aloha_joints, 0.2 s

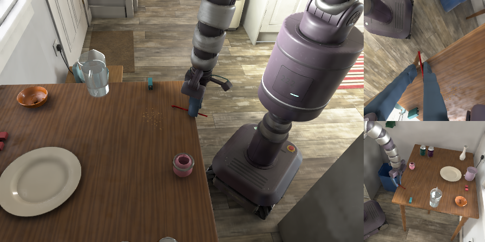R joints 19 16 13 27 -48 8 76, 450 -225 13, 1 -4 -100, 94 34 0, 24. Torso joints 185. Camera 1015 120 702, -55 -38 -75, -63 78 6
[0.332, 0.285, 0.225, 0.475, -0.831, 0.142, 1.318, 0.21, 0.185]

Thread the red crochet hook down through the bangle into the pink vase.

[0.371, 0.276, 0.093, 0.510, -0.837, 0.088, 1.522, 0.21, 0.185]
